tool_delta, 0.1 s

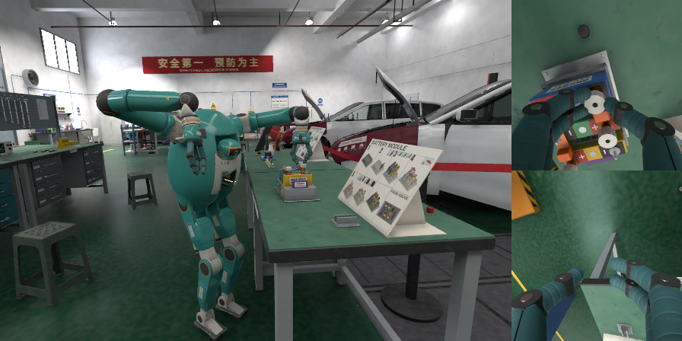R -200 172 920, 13 95 -29, 12 28 95, 31, tips 0 -25 146, 12 24 147, -12 24 147. L 222 230 1386, -1 100 0, 96 1 -28, 16, tips 0 17 145, 12 -15 146, -12 -17 147. Base. Camera 378, 0 19 98, 100 3 0

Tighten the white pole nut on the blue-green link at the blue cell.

R500500500500500500499t500500500i500500500m500501500 L498501499499499557485t500478489i500516493m500521491 B500500500
